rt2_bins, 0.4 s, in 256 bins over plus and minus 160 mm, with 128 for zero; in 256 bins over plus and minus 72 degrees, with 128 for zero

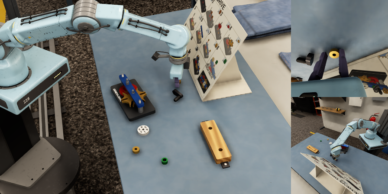R 671 315 18, -1 0 -100, -39 92 0, 32. Camera 1344 -786 1064, -46 60 -66, 83 56 -7

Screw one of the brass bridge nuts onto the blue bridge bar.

0 128 128 128 128 128 128 254
